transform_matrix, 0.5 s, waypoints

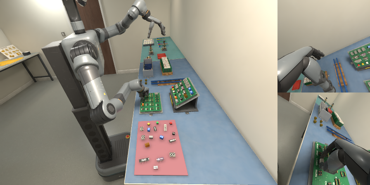R 368 -54 891, 1 2 -100, 64 77 2, 2, tips 16 33 123, 24 58 125, 6 45 63, -14 43 56. L 551 95 1322, 0 0 -100, -100 0 0, 96, tips 17 13 122, 29 -106 123, 6 -107 125, -18 -107 121. Base. Camera 221 -877 1509, 11 82 -56, 97 -22 -12
right matrix: -0.768 0.640 0.009 0.368 0.641 0.768 0.016 -0.054 0.003 0.018 -1.000 0.891; gripper: 0.002; thumb: 0.016 0.033 0.123; index: 0.024 0.058 0.125; middle: 0.006 0.045 0.063; ring: -0.014 0.043 0.056
left matrix: 0.001 -1.000 0.000 0.551 -1.000 -0.001 0.000 0.095 0.000 0.000 -1.000 1.322; gripper: 0.096; thumb: 0.017 0.013 0.122; index: 0.029 -0.106 0.123; middle: 0.006 -0.107 0.125; ring: -0.018 -0.107 0.121
base: 0.000 0.000 0.000

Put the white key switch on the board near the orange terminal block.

right matrix: -0.768 0.641 0.009 0.368 0.641 0.768 0.016 -0.054 0.003 0.018 -1.000 0.898; gripper: 0.008; thumb: 0.016 0.030 0.123; index: 0.025 0.062 0.125; middle: 0.006 0.044 0.065; ring: -0.013 0.042 0.057
left matrix: 0.001 -1.000 0.000 0.551 -1.000 -0.001 -0.001 0.095 0.001 0.000 -1.000 1.322
